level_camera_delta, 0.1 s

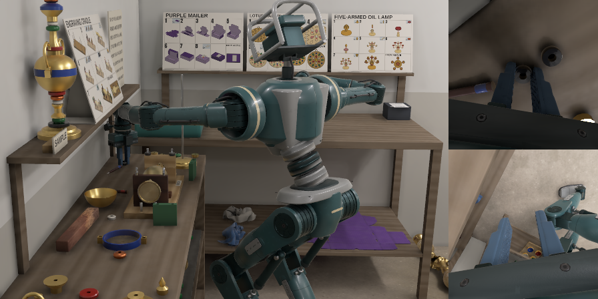R 335 559 2529, 1 100 0, 70 -1 -72, 32. L -395 658 2297, 0 100 -1, 72 1 69, 21. Base. Camera 1420, 0 25 97, 100 -1 0

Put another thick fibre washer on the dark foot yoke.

R500500500 L499494497498500501479 B500500500
